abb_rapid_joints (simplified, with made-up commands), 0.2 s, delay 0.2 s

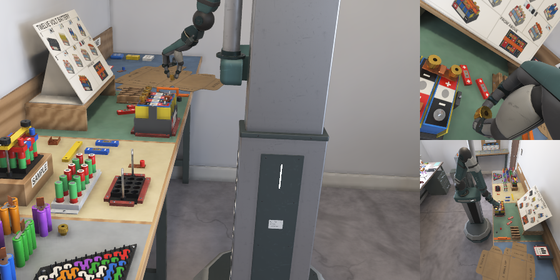R joints -66 22 142 -22 0, 211 378 989, 0 0 -100, 41 91 0, 7, tips 16 31 124, 16 62 126, 6 45 63. Torso joints 746. Base. Camera -1515 204 1431, 93 1 -37, 3 -100 4
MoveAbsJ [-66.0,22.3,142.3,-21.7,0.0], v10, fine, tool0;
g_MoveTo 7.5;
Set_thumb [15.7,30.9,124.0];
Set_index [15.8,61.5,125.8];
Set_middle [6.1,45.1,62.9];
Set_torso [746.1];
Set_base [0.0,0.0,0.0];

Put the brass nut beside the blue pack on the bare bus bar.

g_MoveTo 0.0;
Set_thumb [17.1,40.4,121.6];
Set_index [17.2,51.0,122.8];
Set_middle [6.1,45.3,63.0];
Set_base [-81.3,-0.1,0.1];
